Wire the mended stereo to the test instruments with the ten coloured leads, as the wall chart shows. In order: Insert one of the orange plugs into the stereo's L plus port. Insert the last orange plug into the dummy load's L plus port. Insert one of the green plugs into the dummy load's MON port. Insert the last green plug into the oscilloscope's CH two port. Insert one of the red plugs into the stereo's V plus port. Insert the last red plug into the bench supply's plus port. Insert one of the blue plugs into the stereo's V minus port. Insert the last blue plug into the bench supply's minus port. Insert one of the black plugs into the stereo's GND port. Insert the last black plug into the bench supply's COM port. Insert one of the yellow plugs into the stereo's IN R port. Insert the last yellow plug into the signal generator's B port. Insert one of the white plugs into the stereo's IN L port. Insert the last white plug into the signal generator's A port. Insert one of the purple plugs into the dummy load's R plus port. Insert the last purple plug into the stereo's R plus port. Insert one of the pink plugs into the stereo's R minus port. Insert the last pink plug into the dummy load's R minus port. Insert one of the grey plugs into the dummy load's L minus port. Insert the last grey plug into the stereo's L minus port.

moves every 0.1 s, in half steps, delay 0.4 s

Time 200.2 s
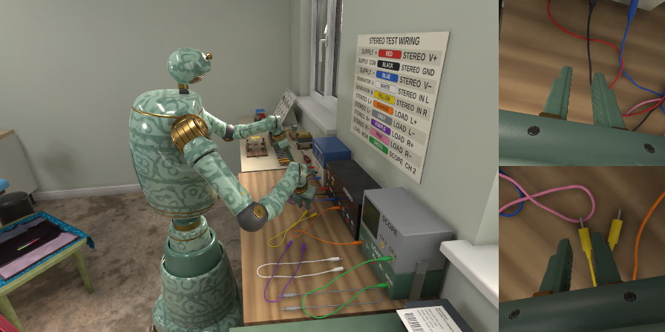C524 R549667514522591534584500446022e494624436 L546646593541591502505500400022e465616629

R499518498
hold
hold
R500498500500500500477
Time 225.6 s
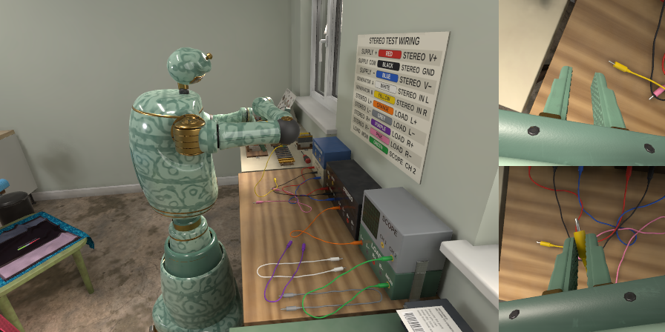C524 R536619562542589517537500407010e527576481 L512638614539591510525500403022e436606653

R567558452500518503500
R562550460498514501500
R550542467500512500500
R537534469500510500500
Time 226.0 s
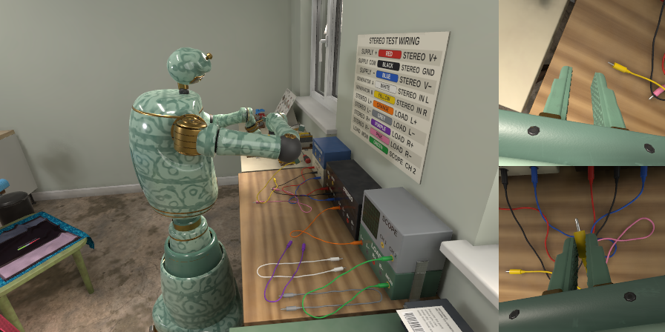C524 R550635549541591509521500402010e526587471 L512638614539591510525500403022e436606653

R532530470500510500500
R533530474500510500500
R538528480500508500500
R540522486500506500500
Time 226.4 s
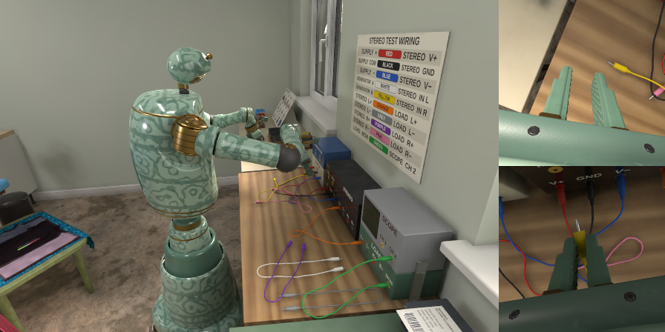C524 R560644542541591505512500401010e525591468 L512638614539591510525500403022e436606653

R526512491
hold
hold
hold
